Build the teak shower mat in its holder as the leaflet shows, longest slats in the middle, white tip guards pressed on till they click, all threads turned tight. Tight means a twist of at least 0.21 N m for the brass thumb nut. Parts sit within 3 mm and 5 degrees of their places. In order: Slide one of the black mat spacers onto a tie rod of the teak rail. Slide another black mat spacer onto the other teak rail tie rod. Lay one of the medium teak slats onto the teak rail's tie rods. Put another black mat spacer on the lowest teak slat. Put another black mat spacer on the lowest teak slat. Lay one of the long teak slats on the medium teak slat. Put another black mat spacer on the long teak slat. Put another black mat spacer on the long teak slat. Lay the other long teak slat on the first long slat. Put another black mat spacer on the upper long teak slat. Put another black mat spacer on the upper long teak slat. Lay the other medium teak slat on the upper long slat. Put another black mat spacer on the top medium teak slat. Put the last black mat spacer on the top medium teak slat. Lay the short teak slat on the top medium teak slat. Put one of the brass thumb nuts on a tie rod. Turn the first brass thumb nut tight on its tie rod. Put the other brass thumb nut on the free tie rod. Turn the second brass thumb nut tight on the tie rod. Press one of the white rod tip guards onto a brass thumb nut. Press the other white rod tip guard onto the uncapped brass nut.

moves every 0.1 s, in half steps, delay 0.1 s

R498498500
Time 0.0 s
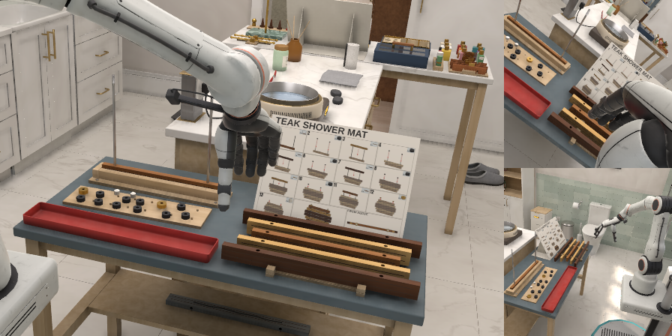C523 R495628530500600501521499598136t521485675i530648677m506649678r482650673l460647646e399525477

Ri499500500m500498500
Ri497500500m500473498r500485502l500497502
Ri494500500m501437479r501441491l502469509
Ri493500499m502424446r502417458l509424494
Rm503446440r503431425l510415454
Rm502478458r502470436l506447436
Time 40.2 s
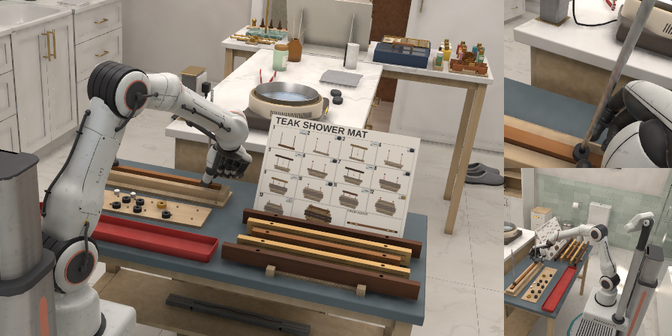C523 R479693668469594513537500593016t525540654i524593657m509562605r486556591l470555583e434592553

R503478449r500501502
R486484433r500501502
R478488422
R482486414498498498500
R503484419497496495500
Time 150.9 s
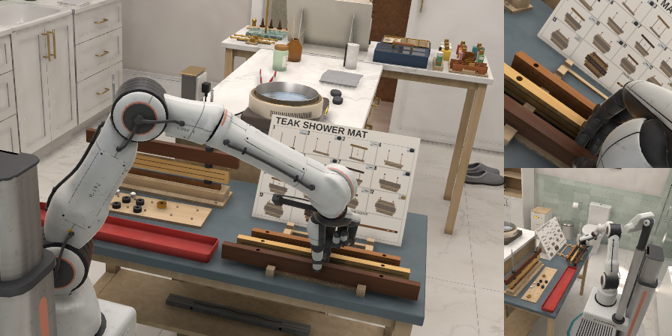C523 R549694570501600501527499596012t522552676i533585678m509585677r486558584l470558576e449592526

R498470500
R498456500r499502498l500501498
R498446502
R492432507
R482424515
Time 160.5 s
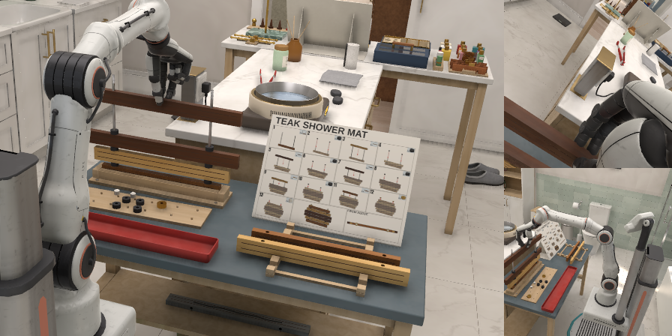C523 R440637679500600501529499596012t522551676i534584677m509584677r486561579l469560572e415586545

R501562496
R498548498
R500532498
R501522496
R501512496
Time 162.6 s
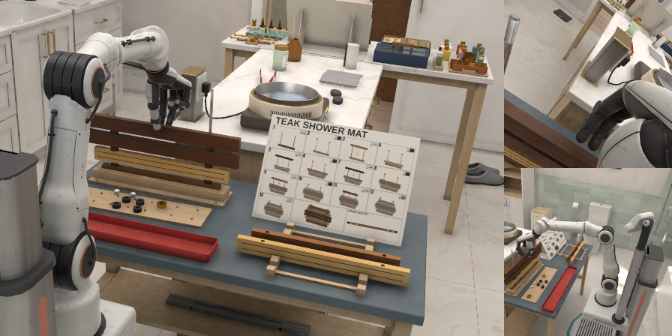C523 R440654679500600500530500595032t521539676i534593678m509593678r486556590l469556582e415586544

R498456489r500501502
R497460487r500501502l501499501
R497470487r500501502
R498484489
hold
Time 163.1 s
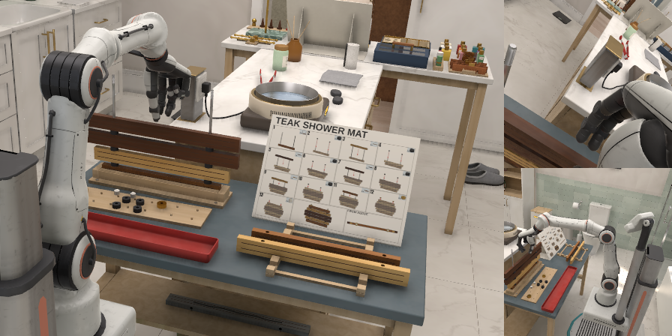C523 R439645676500600501530499595032t521539676i534593678m509593678r486557594l470555585e414585542

hold
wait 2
Ri499502501
Rt500491502i498513503m499492495
Rt500472504i497529504m498475473
Rt500455501i493543500m499468446
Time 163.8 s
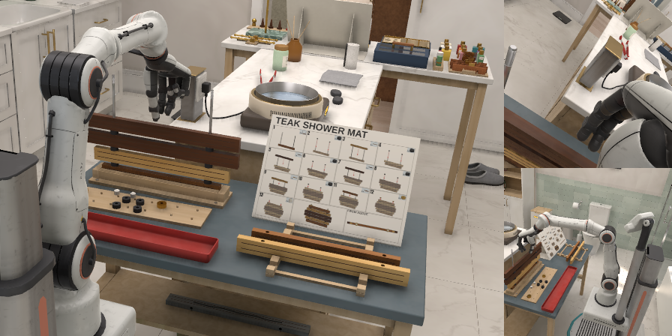C523 R439644676500600500530500596039t521534678i533602680m508588674r486557594l470555585e414585542

Rt501462498i493540496m501481442
Rt501473494i492525494m501498463
Rt500487497i494510497m501501483
Rm500500493
hold
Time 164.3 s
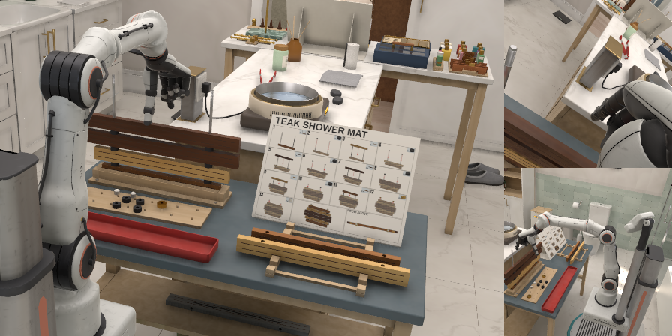C523 R439644676500600501530500596098t522486676i522647677m508563608r486557594l470555585e414585542

R500498492t500508501i500497501
R495498476t500514502i500491502
R489498455t500517501i500486502
R482498431t500513500i500485501
R476496411t500511500i500489500
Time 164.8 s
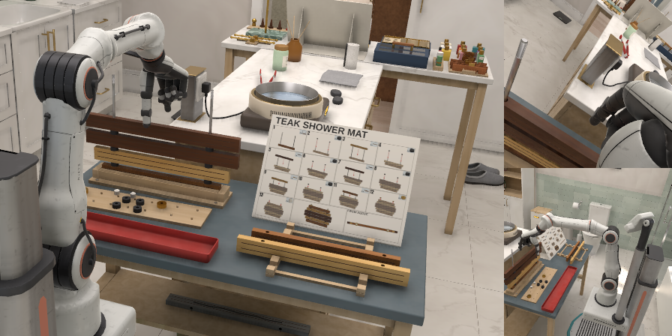C523 R437645670500600501530499596077t521501677i522635678m508562605r486557594l470555585e413584537

R473498398t500512500i500490500
R471506398500496502500t500514500i500489500
R472524410497492505500t500511499i500489500
R473546429496486509500t500509495i500489498
R472574457497478516500t500508489i500489490
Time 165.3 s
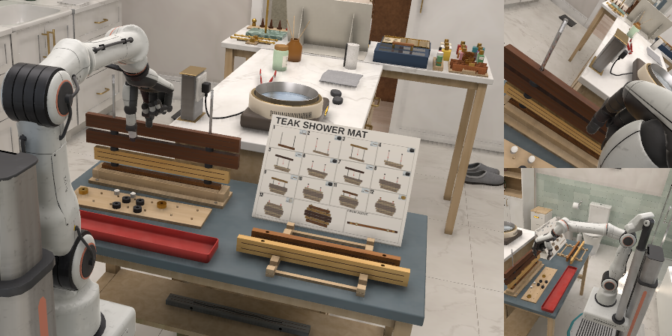C523 R429648645498600502526499597049t522520676i522617678m508562605r486557594l470555585e408583511

R473594476498474520500t501509483i501488482
R473606484497472522500t500504490i502489482
R474604486499470522500t501504490i502490489
R474606488499470522500t501508494i501491496
R476602489502472521500t502510495i500497499
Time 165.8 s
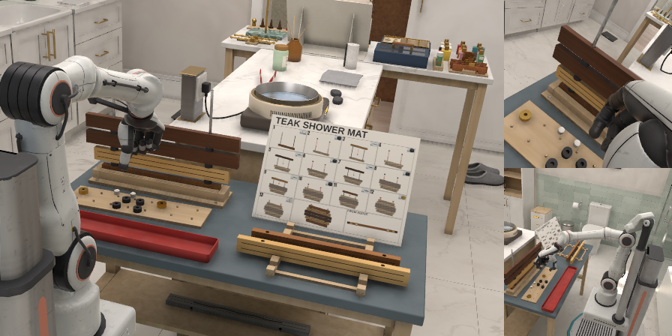C523 R421674639481598498500502600028t523531658i524598657m508562605r486557594l470555585e407583512

R476600489502474521500t500499501i500499499
R479586491502476519500t500502499i501493497m500500498r500500498l500501498
R483562494501482515500t500498499i500498500m500500501r499500500l501500500
R489540495500490508500t501502499r500500501l500500501
R497518497t501503499i500500501m500500502r500500501l500500501
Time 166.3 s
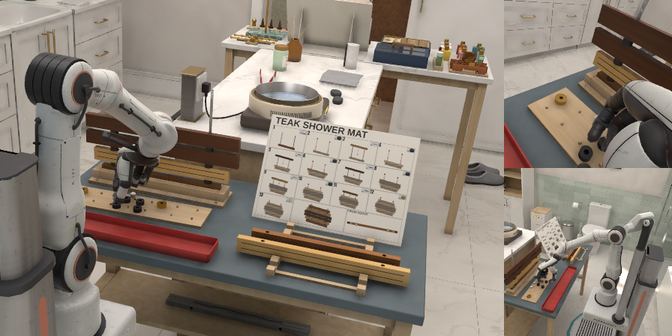C523 R414695637468594493479500598020t524536655i524593656m508562604r486557593l470555584e412583528

Rt501510497i502492497m500500497r500501497l500501498
Rt500501500i500499500m501500500r500501500l501500500
Rt500500501i499502501m500500501r500500501
hold
hold
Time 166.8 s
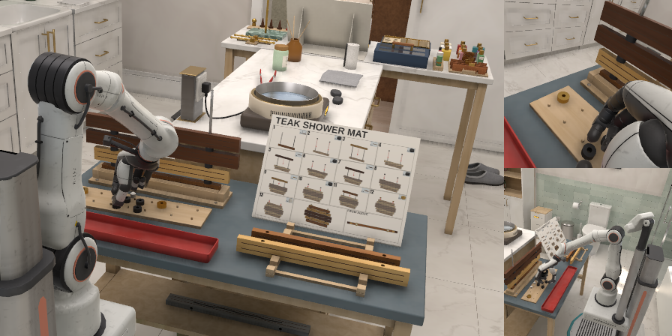C523 R414697636467594493478500598016t524540655i524592656m509562605r486557594l470555585e413583530

R500500500
hold
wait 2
R500508510
R498520520500500502500
R499528522
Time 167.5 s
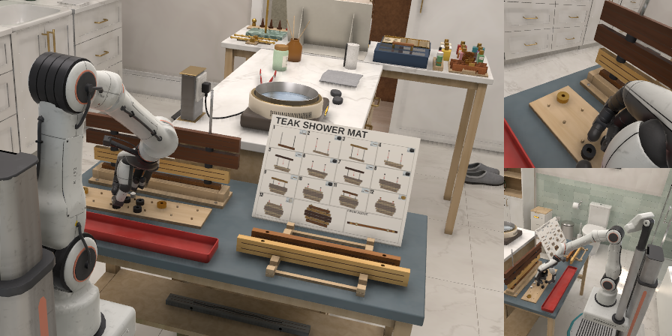C523 R414698637467594493478500598016t524540655i524593657m509562605r486557594l470555585e414583531

R500530518
R500528510502500500500
R499524504
R500514500
R500504498
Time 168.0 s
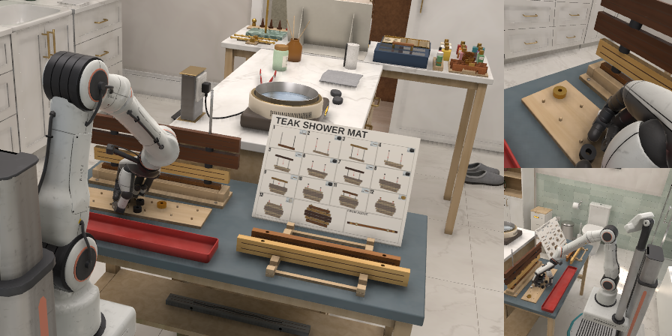C523 R414705642466594492478500598016t524540655i524593657m509562605r486557594l470555585e417585539

hold
Rt500503500i500497500
Rt500506500i501495500
Rt500505500i501495500
Ri501495500
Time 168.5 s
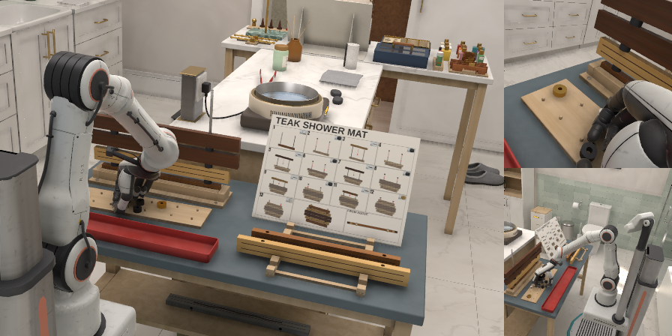C523 R414706642466594493478500598012t524543655i525591657m509561605r486557594l470555585e417585540

Rt500501500i500495500
Rt500502500i500495500
Rt500498499i500499499
Rt500501499i500497498m500500498r500500498l500500498
Rt501504498i501496497m500500495r500500496l500500496
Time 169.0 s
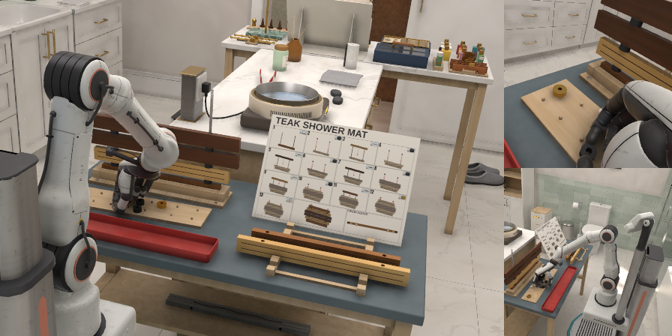C523 R414706642466594493478499598007t524545655i525586657m509561605r486557594l470555585e417585539

Rt501505498i501495498r500500496l501500496
Rt501506498i501495498m500500495r500500496l501501496
Rt500506498m500500496r500500496l501501496
Rm500500496r500500496
Rm500500496r500501496l500501497
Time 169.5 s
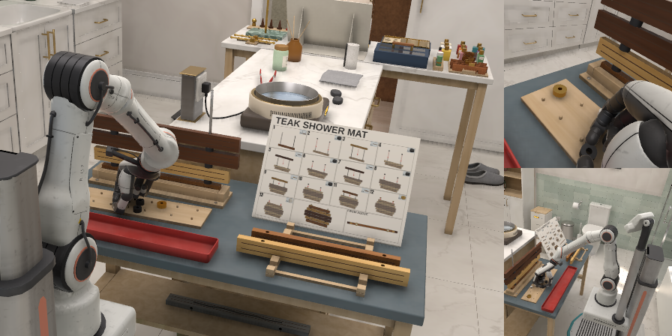C523 R414706642466594493478499598006t525546654i526585656m509562598r486557588l470556579e417585540

Ri501494498m500500496r500501496l500501497
R500496498m500500496r500501496l500501497
R500482498m500501496r499501496l500501497
R500466500
R499452504m500502498r499502498l500501498
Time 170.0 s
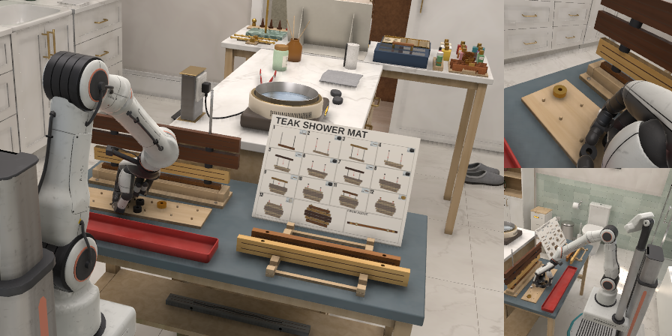C523 R414705642466594493478499598006t524546654i526584656m509562592r486558582l469558574e417584539

R498444510500504500500
R495430521500510500500
R493418533500514500500m500500499r500502499
R490408539500516500500
R489406541500516500500
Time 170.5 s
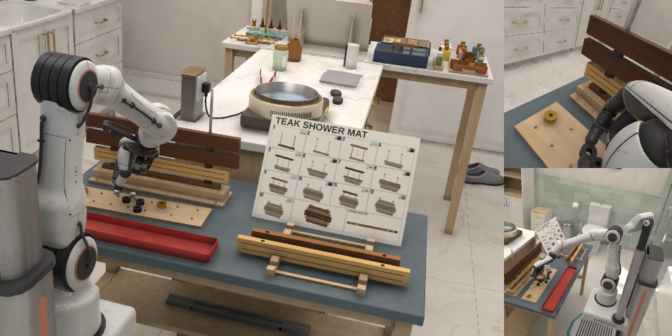C523 R413688647466594496485499599007t524546654i526584656m509564590r486560580l469559572e413583531

R491402543500516500500
R488402545500516500500
R489404543500518500500
R489404543502518500500
R489402543502518500500
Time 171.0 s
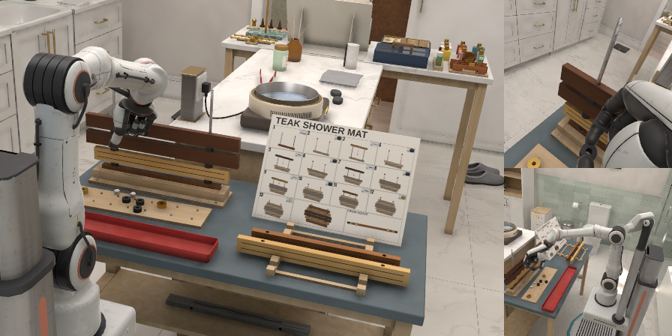C523 R410662658466594500501500600007t524546654i526584656m509564589r486561579l469559572e411583528

R491402543500518500500
R491404543500518500500
R490404545502518500500
R490408545502516500500
R492416545502514498500
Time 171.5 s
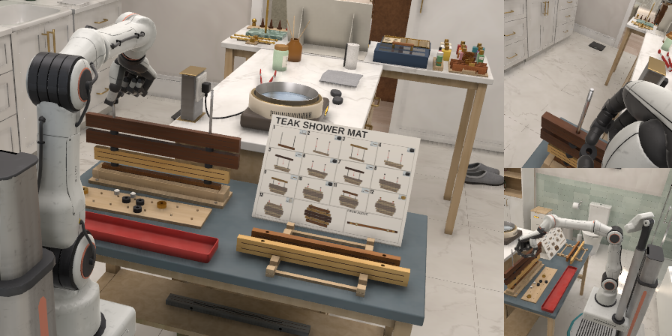C523 R407636671466594506518500598007t524546654i526584656m509564589r486561579l469559572e412583532

R499440551500512498500
R505464554500508500500
R510488549
R510496537
R506500518
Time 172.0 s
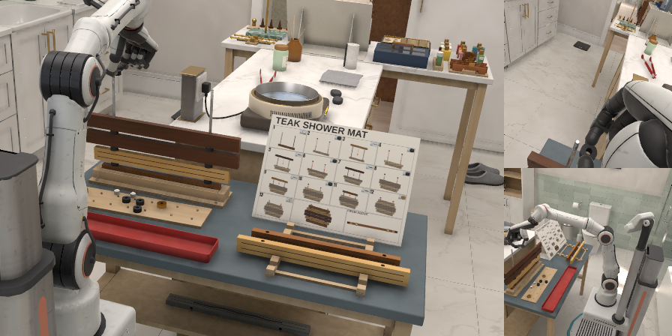C523 R407622685467594509526500596007t524546654i526584656m509564589r486561579l469559572e413586546

hold
R500498498
hold
hold
R496498499
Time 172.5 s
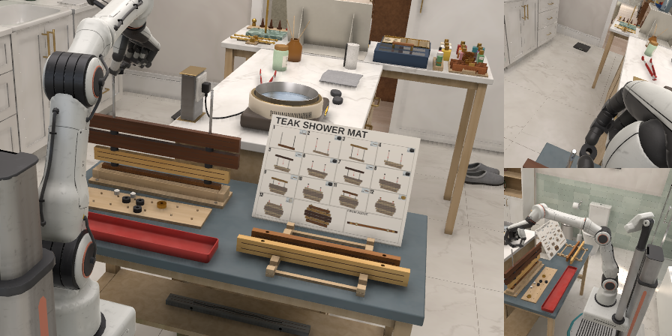C523 R408622688467594509526500596007t524546654i526584656m509564589r486561579l469559572e413587549

R492498500
R489498502
R490498500
R490498500
R490500500
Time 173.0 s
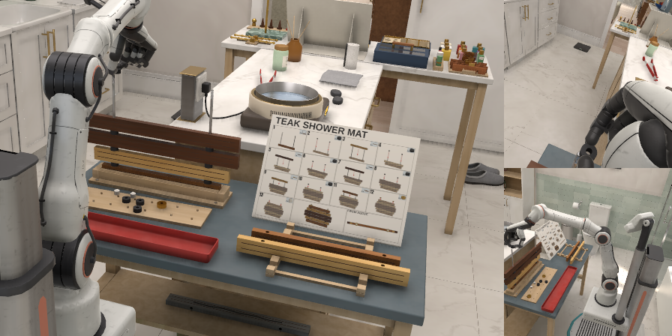C523 R405622688467594509526500596007t524546654i526584656m509564589r486561579l469559572e413587549

R489500502
R491500502
R496504499
R500508498
R500508498
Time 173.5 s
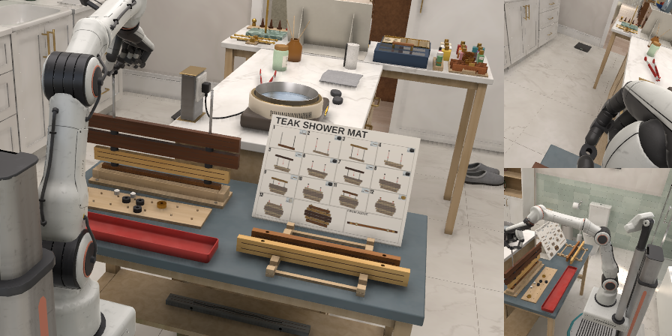C523 R403624689467594509526500596007t524546654i526584656m509564589r486561579l469559572e412587550

R500508498
R501508496
R501510496
R500510498
R500510498
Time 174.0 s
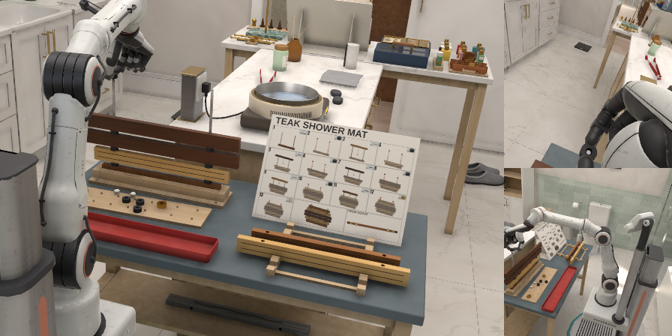C523 R403627689467594509526500596007t524546654i526584656m509564589r486561579l469559572e412587549

R501508496
R503508497
R502510498
R500510498
R500510498
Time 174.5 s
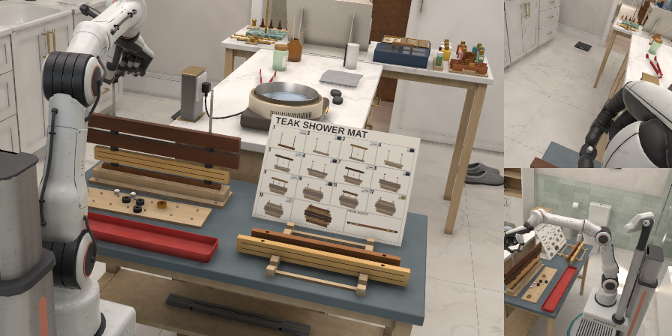C523 R403630689467594509526500596007t524546654i526584656m509564589r486561579l469559572e412587549

R501508496
hold
R500498498
hold
hold
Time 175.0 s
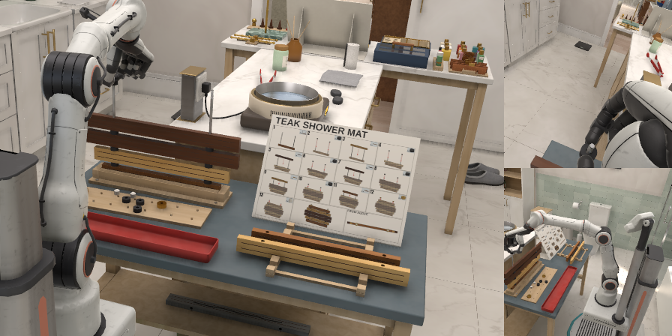C523 R403631689467594509526500596007t524546654i526584657m509564589r486561579l469559572e412587548

hold
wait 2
R501514496
R501534496
R500560498
R500578498
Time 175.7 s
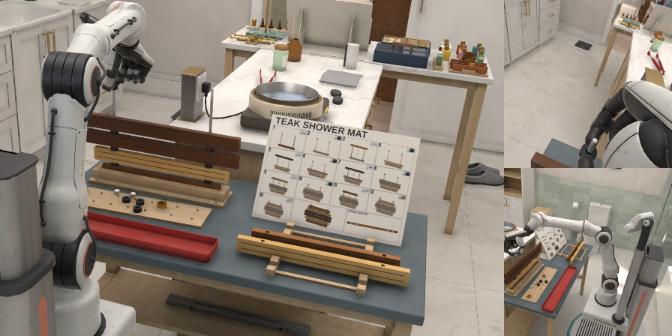C523 R403636689467594509526500596007t524546654i526584657m509564589r486561579l469559572e412587548

R501584496
R501570496t502505499
R503550497502502500500
R502532498
R500514498
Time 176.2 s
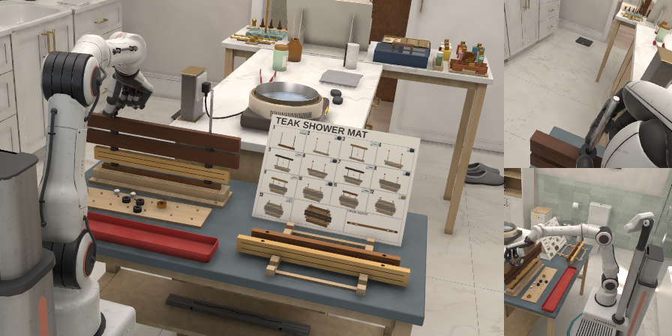C523 R403655689467594510527500596007t526546655i526584656m509564589r486561579l469559572e412586548

hold
hold
hold
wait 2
R501496496
Rt500506497
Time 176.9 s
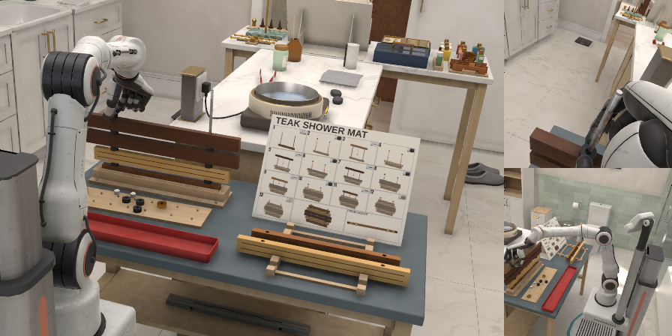C523 R403656689467594510527499596007t526546655i526584656m509564589r486561579l469559572e412587548

hold
hold
Rt500503499i500497499
R500496498t500500501i500499500
Rt500499500i500501500
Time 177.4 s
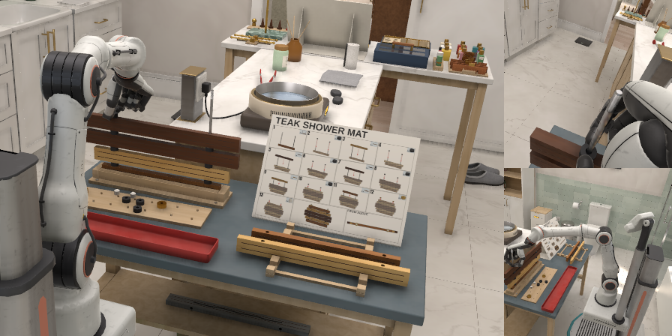C523 R403656689467594510527499596007t525546654i525584657m509564589r486561579l469559572e412586547

Rt500498500i500502500
Rt501498499i500502499
Rt501497500i500503500
Rt499495500i499507500m500499506r500498505l501498505
Rt499497500m500499508l500498504
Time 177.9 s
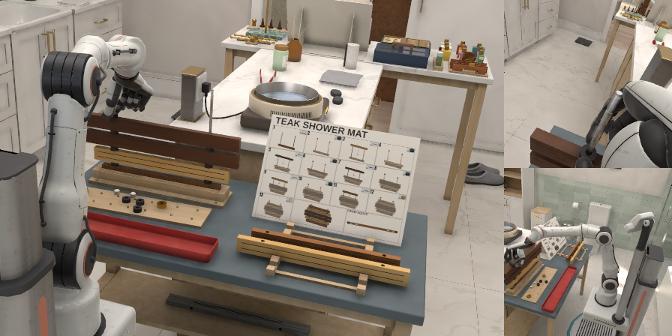C523 R403656689467594510527499596013t526542655i525588657m509564589r486561579l469559572e412586547

Rm500499508r500498510l501498508
Rm500500509r500498507
Rm500500508r500500505l501500503
Rm500500506r500500503l500500502
R509494496r500500503l500500502
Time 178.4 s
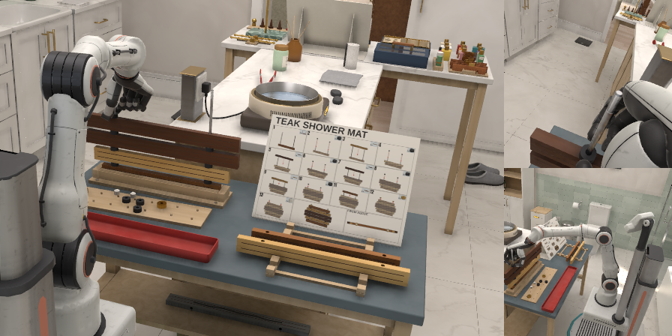C523 R403656689467594510527499596017t525540654i524594657m509562603r486558590l470556581e412586547

R522484493t499500500l500500502
R532476484r500499502l501500502
R534472475
R520476455
R500482433l500499501
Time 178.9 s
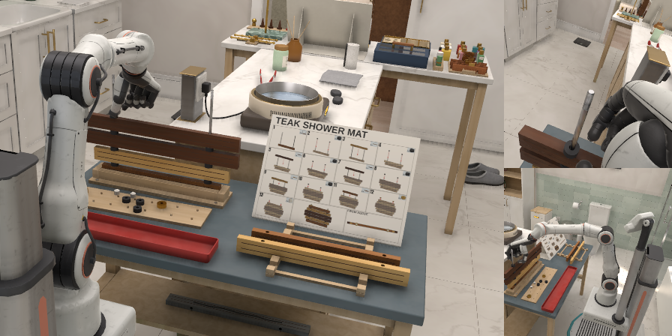C523 R409651685467594510527499596017t524540654i524594657m509562605r486557594l470556584e413586545

R487490417
R486496415498502500500
R492512425498508500500
R505534440498516500500
R518560453496524499500
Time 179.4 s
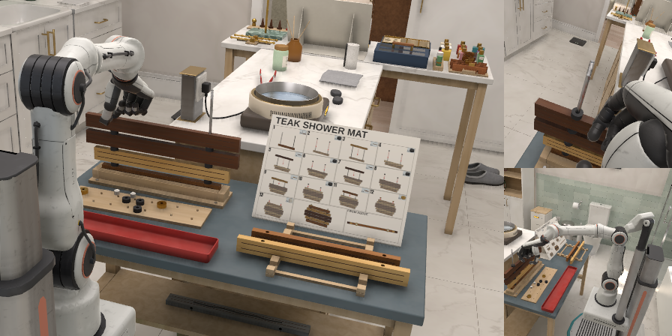C523 R407651665467594513532498595017t524540654i524594657m509562605r486557594l470555585e410583524

R529578461496532499500
R532586464498536500500
R532586464500536500500
R532582466498534500500
R530578468498532498500
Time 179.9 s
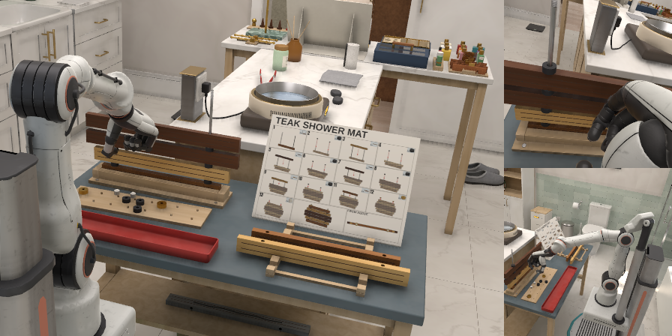C523 R415673655471593521559500581017t524540654i524594657m509562605r486557594l470555585e409583515

R529574469498532498500
R527574469500532498500
R527572471500530498500
R521556478498524498500
R516538485498518498500
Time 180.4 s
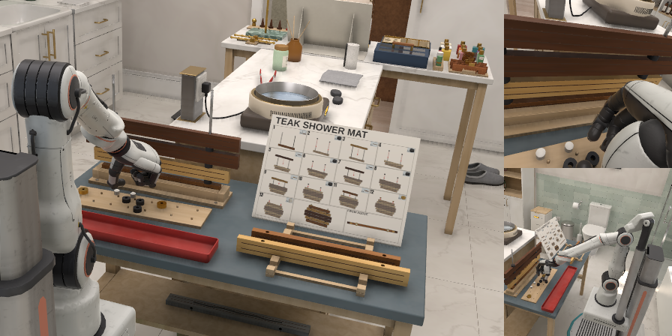C523 R423693648478594528579501561017t524540654i524594657m509562605r486557594l470555585e410583516

R508520493
hold
R500500500
R500498498500500500500
R502500498
